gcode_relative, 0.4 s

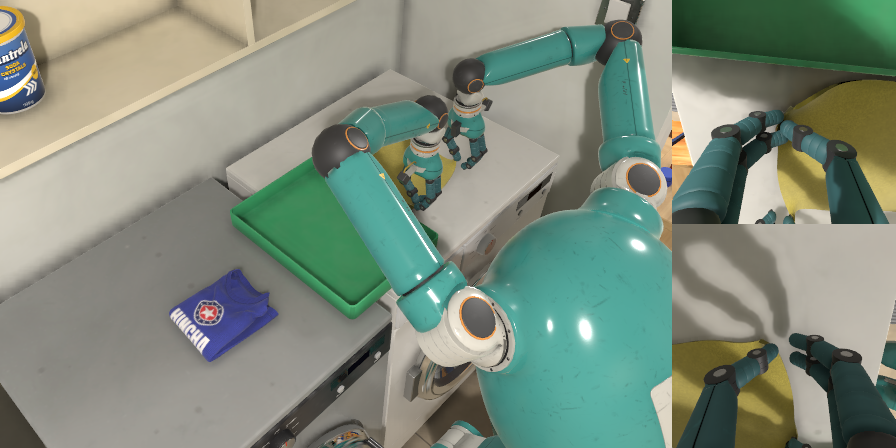R 468 -229 35, 0 -10 -99, -99 -11 1, 11, tips 0 -15 146, 12 14 147, -12 13 147. L 444 -57 26, 2 0 -100, 99 13 2, 0, tips 0 5 142, 12 -9 146, -12 -1 143. Base. Camera -213 726 1003, 53 -44 -72, -65 -76 -1

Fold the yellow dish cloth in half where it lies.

T1 G91 G1 X3.4 Y3.9 Z4.0 A0.8 B0.2 C0.0 S25.1
T1 M100 (thumb) 0.0 -5.3 0.0
T1 M100 (index) 0.0 6.3 -0.3
T1 M100 (middle) 0.0 6.2 -0.3
T2 G91 G1 X-1.2 Y1.5 Z8.2 A0.0 B0.0 C0.0 S0.1
